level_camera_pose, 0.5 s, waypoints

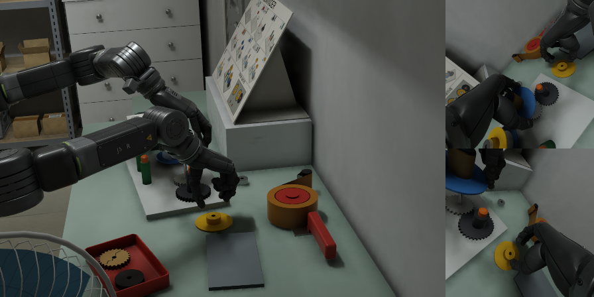R -49 616 1162, 0 100 0, 83 0 55, 40, tips 15 19 125, 23 75 126, 6 75 125, -10 40 66, -21 39 60. L -119 560 1323, 0 100 -2, -100 0 8, 81, tips 16 -1 124, 21 -97 127, 4 -98 126, -12 -96 122, -27 -96 107. Base. Camera 1537, -2 40 92, 100 4 0
R488654541500600500583500555040t500500500i500500500m500500500r500500500l500500500 L470640581500600498400500508081t500500500i500500500m500500500r500500500l500500500 B500500500

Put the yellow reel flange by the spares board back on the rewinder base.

R488664541500600500583500555029t500506500i500494500m500495500r500500499 L470642581501600491400502508066t501471498i500507501m501510499r501503500
